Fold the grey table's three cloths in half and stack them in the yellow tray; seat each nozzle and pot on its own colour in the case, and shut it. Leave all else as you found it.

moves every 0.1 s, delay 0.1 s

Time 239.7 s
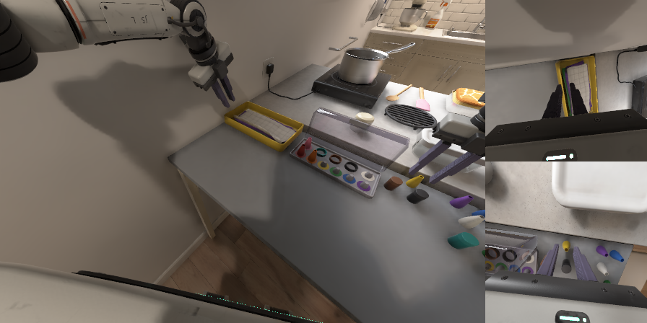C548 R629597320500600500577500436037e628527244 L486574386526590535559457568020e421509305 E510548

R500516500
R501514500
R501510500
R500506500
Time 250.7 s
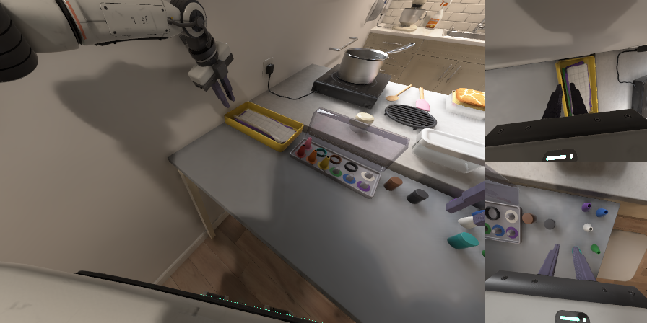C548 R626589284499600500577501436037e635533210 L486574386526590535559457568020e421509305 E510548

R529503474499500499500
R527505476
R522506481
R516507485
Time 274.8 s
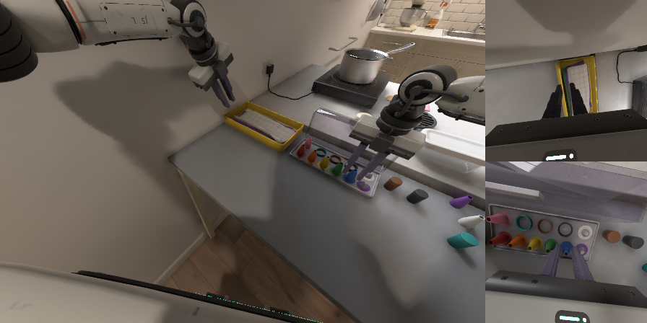C548 R583598324500600500577500436029e619525259 L486574386526590535559457568020e421509305 E510548

R507481497
R512483494500500500503
R520487492
R528491489500501500505
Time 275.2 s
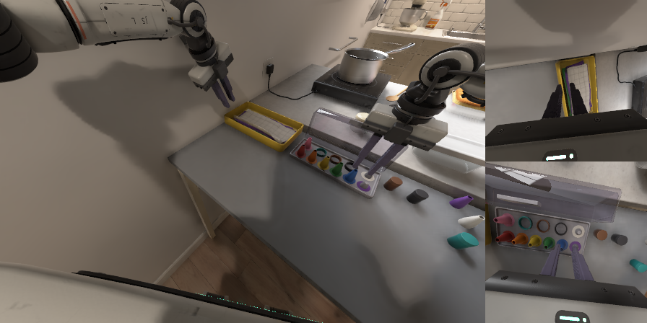C548 R588590322500600500577500436029e622523255 L486574386526590535559457568020e421509305 E510548

R534495487
R537498485499500500506
R539500484
R541500484e511503476
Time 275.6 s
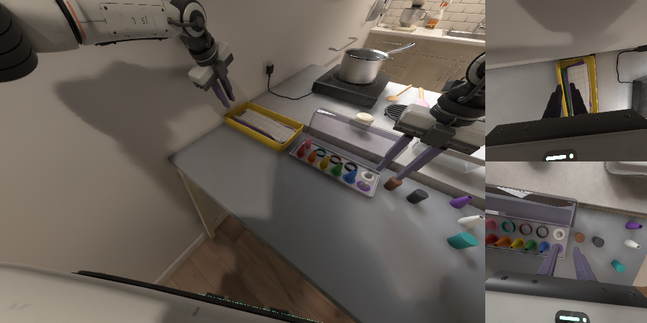C548 R604589316500600500576500435036e627525245 L486574386526590535559457568020e421509305 E510548

R541500485e509501478
R541500487
R541500488
R541500488
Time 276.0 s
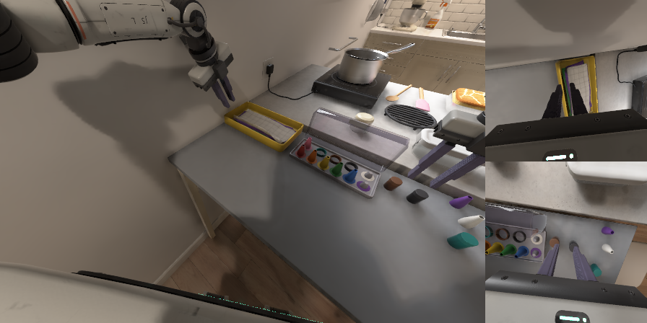C548 R622589310500600500576500435036e631526236 L486574386526590535559457568020e421509305 E510548

R541500488
R541501489
R538503490
R534504491
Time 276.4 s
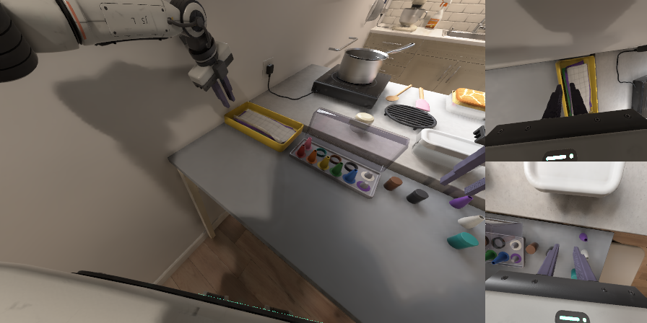C548 R639590305500600500576500435036e632528231 L486574386526590535559457568020e421509305 E510548

R528506493
R521508495
R514507496
R508504498
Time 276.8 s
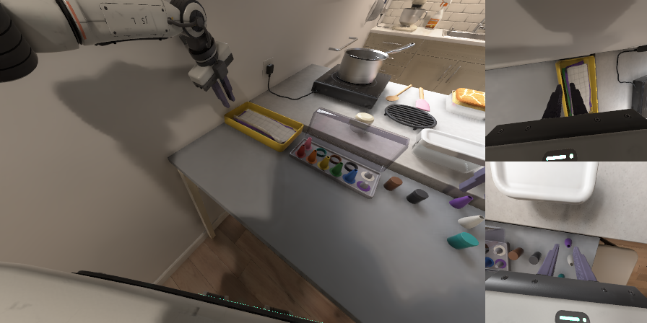C548 R649592303500600500576500435036e633529229 L486574386526590535559457568020e421509305 E510548

R503502499
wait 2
R500500500
hold
R500501500
R500503501
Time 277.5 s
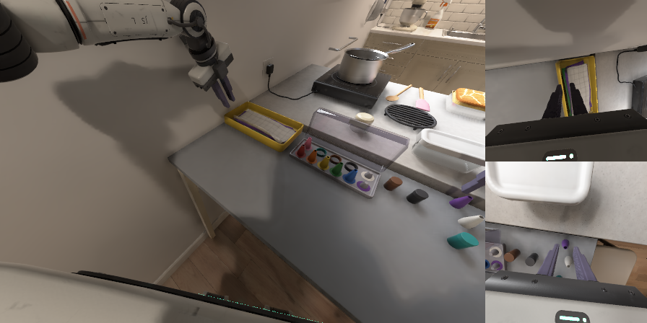C548 R650593302500600500576500435036e633530229 L486574386526590535559457568020e421509305 E510548

R499507501
R499511501501500500500
R500516501
R500518500
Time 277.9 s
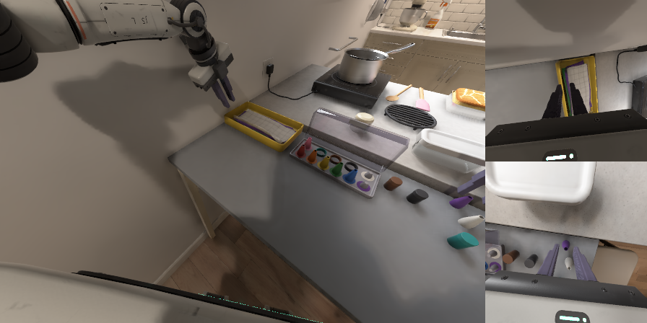C548 R649597303500600500576500435036e633531229 L486574386526590535559457568020e421509305 E510548

R500518501e500502502
R500516501e500501502
R500511500e500500501
R500507500
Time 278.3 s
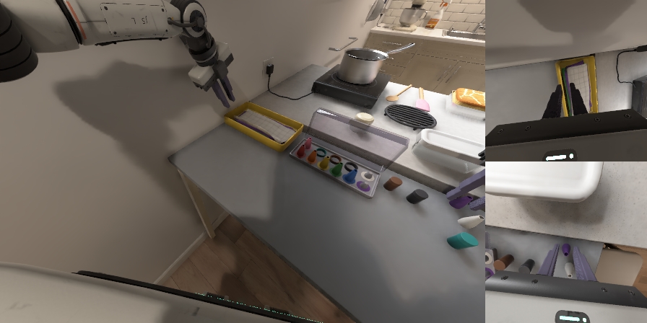C548 R650604303500600500576500435036e633532229 L486574386526590535559457568020e421509305 E510548

R500503500
R500501500
hold
R500500500500499500497
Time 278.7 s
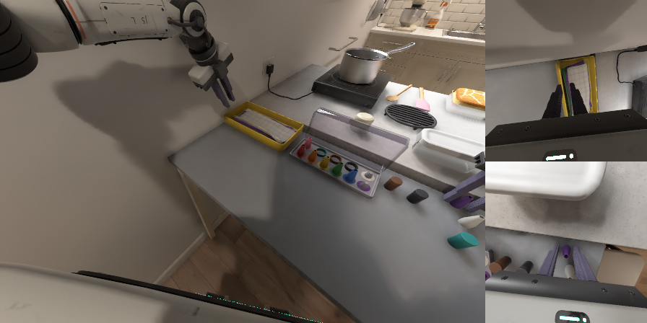C548 R650605303500600501576500435036e633532229 L486574386526590535559457568020e421509305 E510548

hold
R500500500500500500500
hold
R500500500500500500497
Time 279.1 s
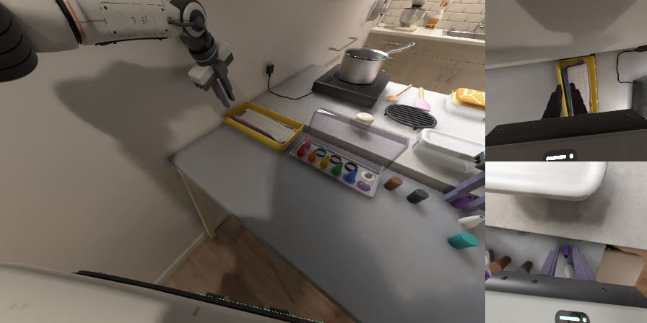C548 R650605303500600501577500436033e633532229 L486574386526590535559457568020e421509305 E510548

hold
R500500500500500500497
hold
R500500500500500500497
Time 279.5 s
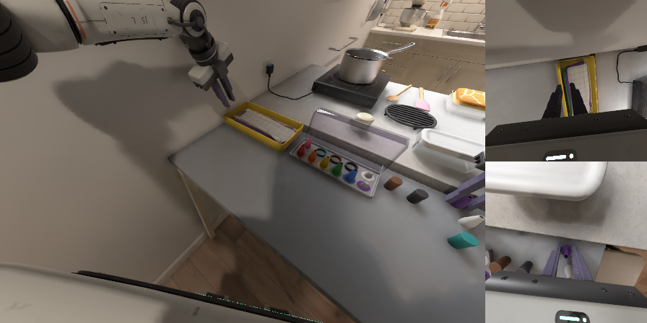C548 R650605303500600501577500436027e633532229 L486574386526590535559457568020e421509305 E510548

hold
R500500500500500500497
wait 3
R500497500
R500494500
R500489500
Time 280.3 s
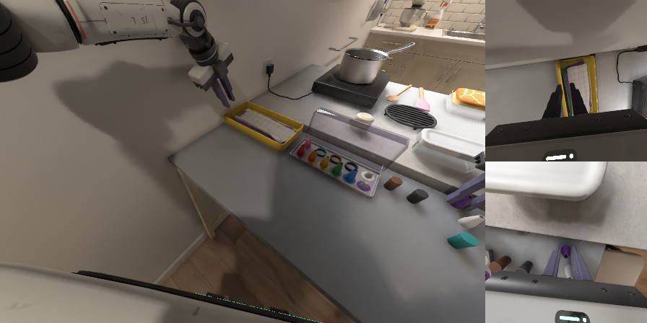C548 R649605303500600500577500436024e633531229 L486574386526590535559457568020e421509305 E510548

R500484500
R499480500
R497478501499500500500
R492479502
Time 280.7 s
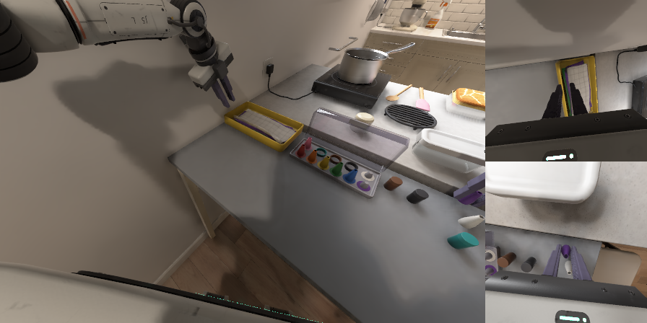C548 R649597303500600501577500436024e633530229 L486574386526590535559457568020e421509305 E510548

R487481504
R479485505
R472489507
R466494509
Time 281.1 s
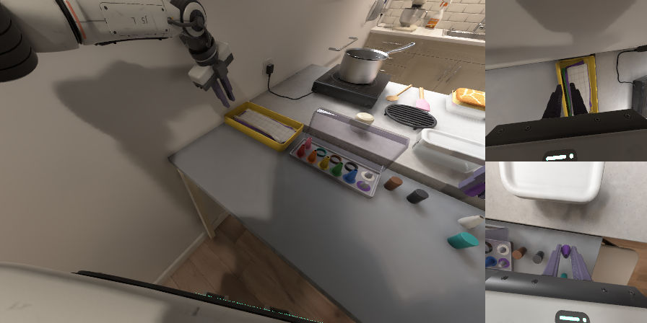C548 R642590305500600500577500436024e632528231 L486574386526590535559457568020e421509305 E510548

R461498511
R459500511
R458500511e496495512
R458500511e495493513
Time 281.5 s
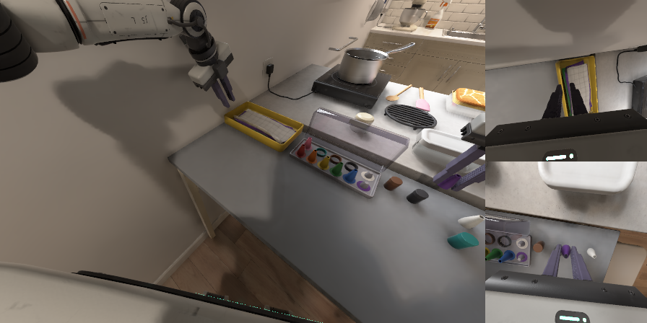C548 R625589309501600500577499436024e631526235 L486574386525590535559457568020e421509305 E510548

R458500511
R459500510
R460501510
R462503509
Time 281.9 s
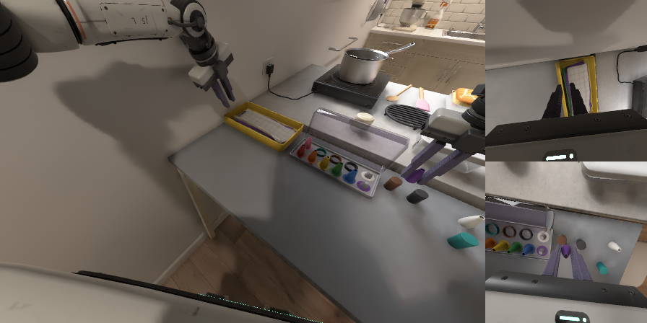C548 R607589314501600500577499436024e628524243 L486574386525590535559457568020e421509305 E510548

R466506507
R473508505
R480509504
R487507504
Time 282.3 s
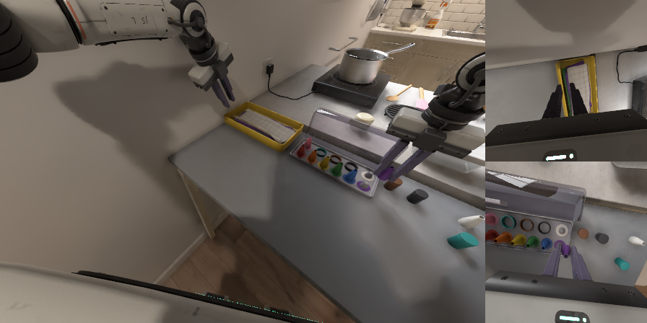C548 R594592316501600499577499436024e625525249 L486574386525590535559457568020e421509305 E510548

R492504502
R497502501
hold
hold
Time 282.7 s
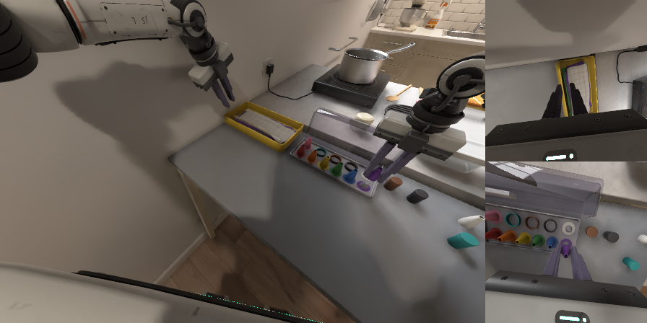C548 R591593317500600500577499436024e624525251 L486574386526590535559457568020e421509305 E510548

R500500500
hold
R500502500e500497499
R500504500
R500505500
R500505500500500501500
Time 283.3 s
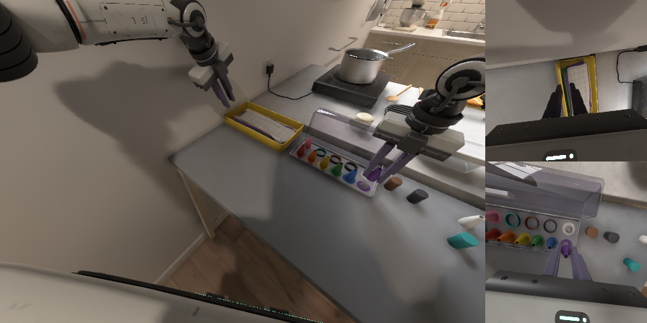C548 R591594318500600500577500436024e624525251 L486574386526590535559457568020e421509305 E510548

R500505500
R500506500
R500506500
R500506500
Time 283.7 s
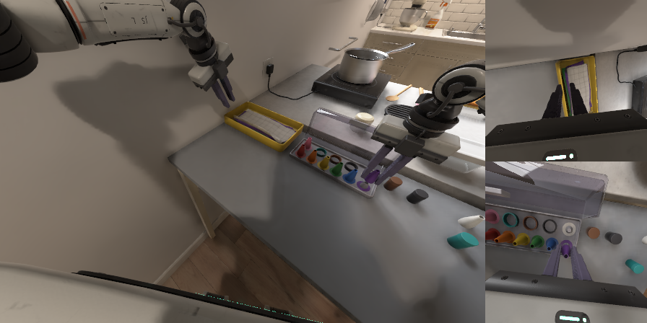C548 R591597317499600500577500436024e624526250 L486574386526590535559457568020e421509305 E510548

R500505500
R500506500
R500506500
R500506500
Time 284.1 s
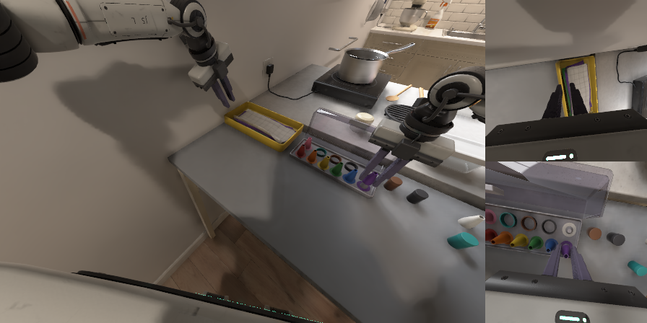C548 R591599318499600500577500436024e624527251 L486574386526590535559457568020e421509305 E510548

R500506500
R500506500
R500505500
R500505500
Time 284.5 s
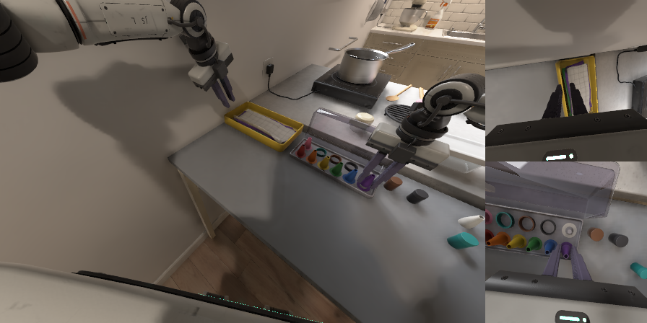C548 R591602317499600500577500436024e624528251 L486574386526590535559457568020e421509305 E510548

R500505500
R500504500
hold
R500502500
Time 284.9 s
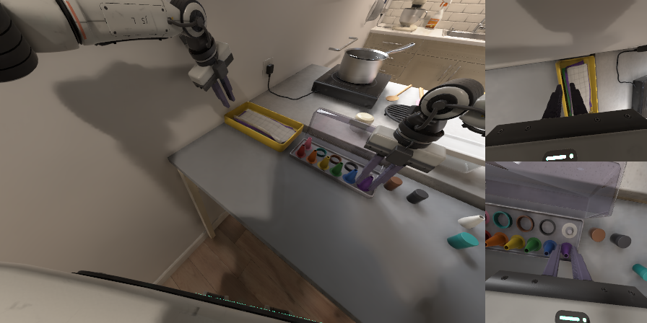C548 R590603317499600500577500436024e625528251 L486574386526590535559457568020e421509305 E510548

hold
hold
R501502501500500500505
hold
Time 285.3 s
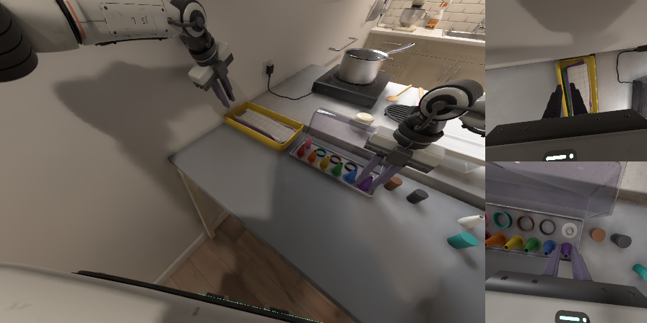C548 R590603317499600500577500436024e625528251 L486574386526590535559457568020e421509305 E510548

hold
hold
hold
hold
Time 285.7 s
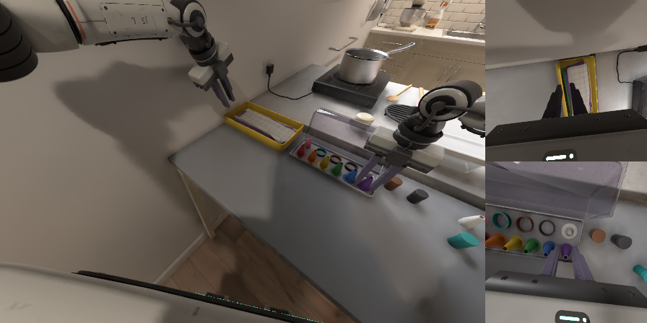C548 R591604318499600500577500436029e625528251 L486574386526590535559457568020e421509305 E510548

R499497500
R500494500
R500489500
R500486499
R501482499
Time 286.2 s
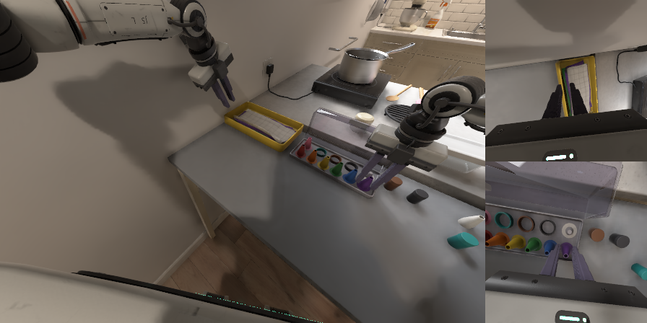C548 R591601318499600500577500436029e625527250 L486574386526590535559457568020e421509305 E510548

R502480499501500499500
R505480497
R510482495
R518486490
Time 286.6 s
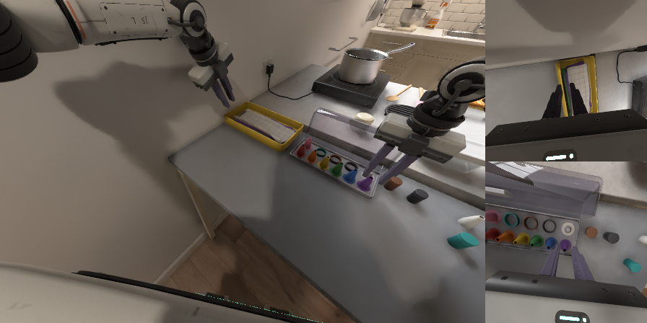C548 R592592316500600501577500436029e626525248 L486574386526590535559457568020e421509305 E510548

R525490487499500500503
R531495483e510500476
R535498481500500500504e510501474
R537499480
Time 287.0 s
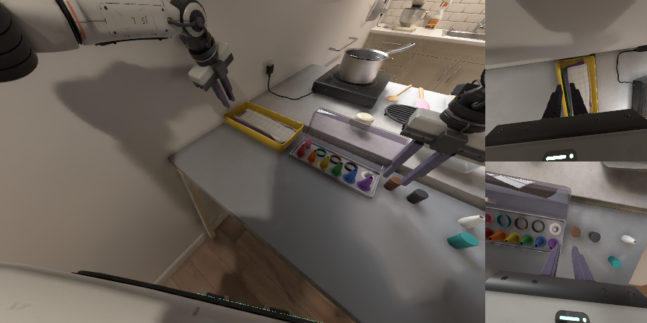C548 R604589310500600501577500436032e630525238 L486574386526590535559457568020e421509305 E510548

R537500480
R538500480
R538500480499500500503
R538500479
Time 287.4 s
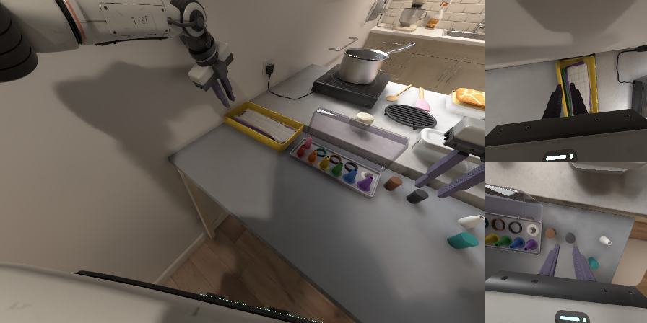C548 R620588301500600501577501436036e633528226 L486574386526590535559457568020e421509305 E510548

R537501479
R535503481500501499500
R531505484
R525507487
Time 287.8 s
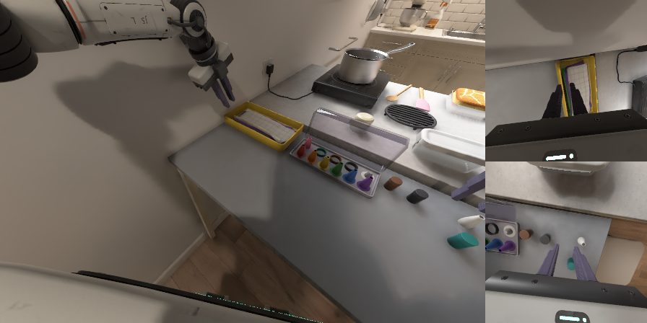C548 R636589293500600501576500435036e634531217 L486574386526590535559457568020e421509305 E510548

R519508490
R513506493
R507504496
R503502499
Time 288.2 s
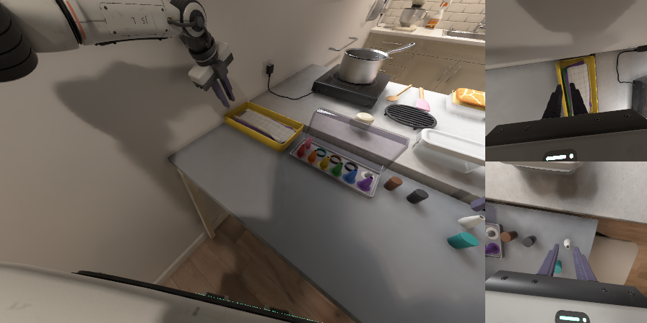C548 R643592289500600500576500435036e635533214 L486574386526590535559457568020e421509305 E510548

R501501500
hold
hold
R499501500
R499503500
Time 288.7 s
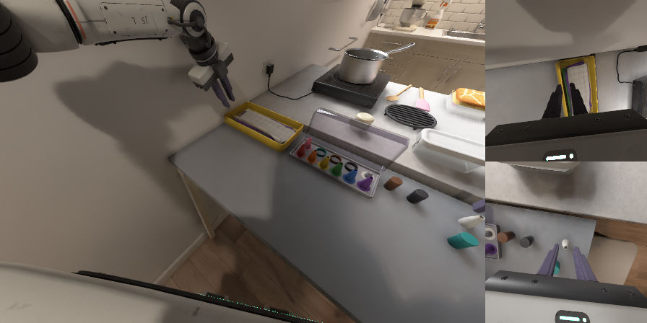C548 R644593289500600500576500435036e635533214 L486574386526590535559457568020e421509305 E510548

R500505500
R500507500
R500511501
R500513501500499500500
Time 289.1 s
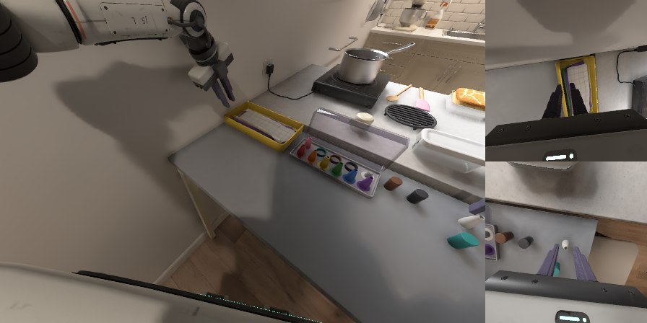C548 R644596289500600500576500435036e635533214 L486574386526590535559457568020e421509305 E510548

R500515500
R500516500
R500516500
R500513500
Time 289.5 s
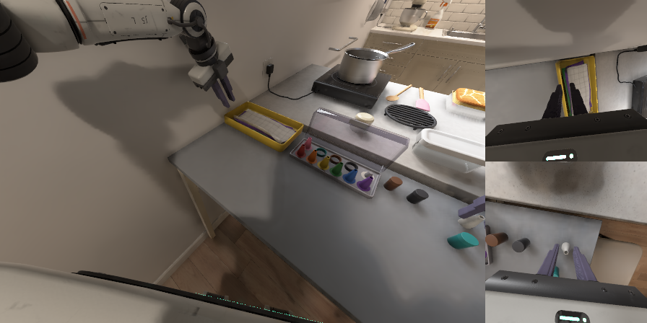C548 R644603289500600500577500436036e635534214 L486574386526590535559457568020e421509305 E510548

R500509500
R500506500
hold
hold
